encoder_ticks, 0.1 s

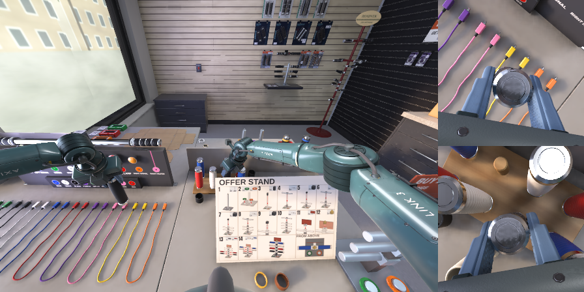R joints 83 12 -107 56 -86 47 3, 635 -34 126, 30 27 -92, 66 -75 -1, 36. L joints 106 71 -115 110 -109 69 68, 480 386 225, 34 15 -93, 42 -91 0, 36. Torso joints 459. Base. Head 1 34. Camera 118 1 625, 83 1 -56, 1 -100 0
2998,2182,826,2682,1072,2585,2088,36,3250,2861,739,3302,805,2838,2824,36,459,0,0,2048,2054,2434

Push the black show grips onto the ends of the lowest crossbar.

3041,2206,835,2730,1074,2609,2115,0,3249,2833,759,3310,909,2913,2903,0,459,0,0,2048,2053,2434
